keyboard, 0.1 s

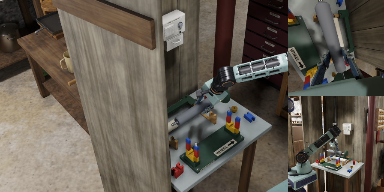R 174 1177 1260, -29 88 37, -53 -47 71, 43. Base. Camera 2114, -5 65 75, 100 8 0

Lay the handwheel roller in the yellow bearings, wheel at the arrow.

> d11 r9 s14 x10
